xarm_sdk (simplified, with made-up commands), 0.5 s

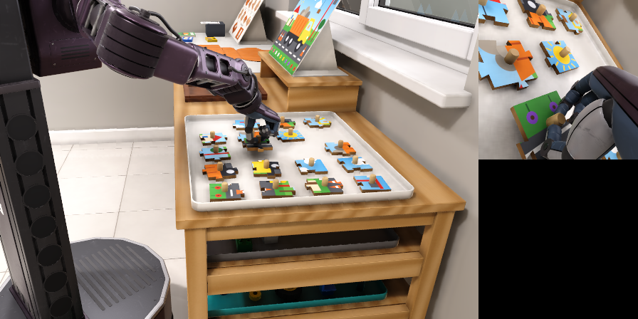R 319 -414 771, 0 0 -100, 100 -9 0, 2, tips 15 27 90, 16 48 91, 6 36 59, -9 34 53, -18 33 48. Base. Camera -346 -1038 1161, 63 65 -43, 73 -69 2
arm.set_servo_cartesian([318.9, -414.5, 771.4, -180.0, 0.0, 85.1])
arm.set_gripper_position(23)
arm.move_thumb(14.7, 27.4, 89.8)
arm.move_index(15.8, 47.9, 91.2)
arm.move_middle(5.6, 36.4, 59.3)
arm.move_ring(-8.6, 33.6, 52.7)
arm.move_little(-17.8, 33.2, 47.7)
base.move(0.0, 0.0, 0.0)

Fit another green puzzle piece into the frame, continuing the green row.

arm.set_servo_cartesian([354.7, -328.0, 804.5, -180.1, 0.1, 101.8])
arm.set_gripper_position(0)
arm.move_thumb(14.8, 29.5, 88.9)
arm.move_index(15.8, 45.9, 90.3)
arm.move_middle(5.6, 37.4, 55.7)
arm.move_ring(-8.5, 34.5, 49.7)
arm.move_little(-17.6, 34.2, 45.0)
